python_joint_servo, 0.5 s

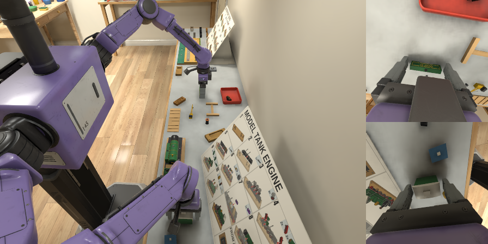R joints 101 56 61 116 -70 -82 -9, 439 -218 42, 0 0 -100, -100 -3 0, 76. L joints 129 47 4 85 -31 -53 13, 495 488 24, 0 0 -100, 2 -100 0, 94. Torso joints 734. Base. Camera 479 -485 701, -8 72 -69, 100 7 -3
right.servo_j([1.760, 0.975, 1.064, 2.022, -1.215, -1.433, -0.157])
right.gripper.move(0.076)
left.servo_j([2.255, 0.823, 0.061, 1.475, -0.545, -0.927, 0.225])
left.gripper.move(0.094)
torso.move(0.734)
base.move(0.000, 0.000, 0.000)

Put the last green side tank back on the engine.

right.servo_j([1.760, 0.976, 1.064, 2.023, -1.216, -1.433, -0.157])
left.servo_j([2.283, 0.823, 0.051, 1.484, -0.539, -0.943, 0.230])
left.gripper.move(0.069)
